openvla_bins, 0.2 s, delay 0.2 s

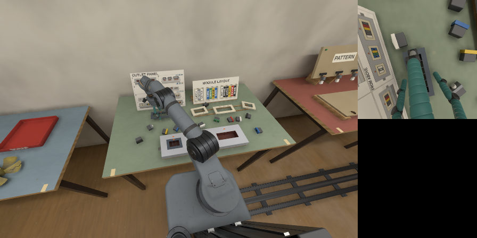R -127 -50 972, 27 58 77, 58 54 -61, 100. Base. Camera 761, 0 -63 -78

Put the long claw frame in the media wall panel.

128 128 128 127 129 129 199 128 128 128
